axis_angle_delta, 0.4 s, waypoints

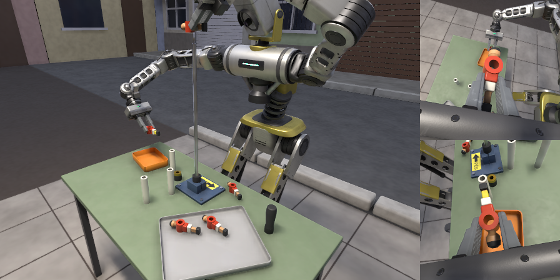R 357 -358 796, -5 71 -70, 100 6 0, 27. L 372 -9 1223, 2 -71 -70, -100 -2 0, 19. Base. Camera 913 600 1224, -64 -65 -41, -71 70 1

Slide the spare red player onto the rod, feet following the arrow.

right position: 0.0 -1.7 -8.7; rotation: -0.89 -0.33 0.31 0.4; gripper: 2.2
left position: -1.3 0.2 -0.4; rotation: 0.08 0.22 -0.97 0.6; gripper: 1.3
